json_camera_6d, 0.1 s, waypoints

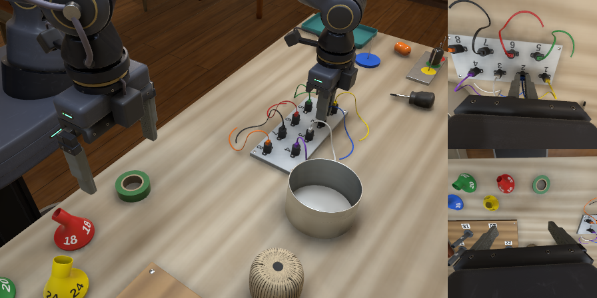R -139 9 564, 1 73 68, 54 -57 62, 110. L 206 -77 867, 1 73 68, 60 -55 58, 10. Camera 578, -1 -73 -68
{"right": {"position": [-0.139, 0.009, 0.564], "rotation": [-0.842, -0.362, 0.401, 0.540, -0.574, 0.615], "gripper": 0.110}, "left": {"position": [0.206, -0.077, 0.867], "rotation": [-0.801, -0.402, 0.444, 0.599, -0.548, 0.584], "gripper": 0.010}}

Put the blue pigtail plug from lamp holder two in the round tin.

{"right": {"position": [-0.139, 0.010, 0.564], "rotation": [-0.842, -0.361, 0.402, 0.540, -0.575, 0.615], "gripper": 0.110}, "left": {"position": [0.206, -0.076, 0.866], "rotation": [-0.801, -0.402, 0.444, 0.599, -0.548, 0.584], "gripper": 0.002}}
